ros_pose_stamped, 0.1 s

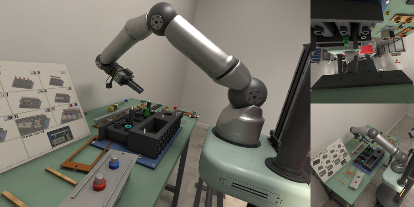R 473 -42 176, -85 -17 -50, 19 -98 1, 24. Base. Camera 136 603 311, 35 -90 -26, -91 -39 12
pose: {position: {x: 0.4733, y: -0.0418, z: 0.1761}, orientation: {x: 0.861, y: 0.081, z: -0.499, w: 0.055}}
gripper: {position: 0.0235}
base: {forward: 0.0000, left: 0.0000, turn_left: 0.000}

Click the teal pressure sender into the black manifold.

pose: {position: {x: 0.4732, y: -0.0426, z: 0.1760}, orientation: {x: 0.861, y: 0.081, z: -0.499, w: 0.054}}
base: {forward: 0.0000, left: -0.0516, turn_left: 0.000}
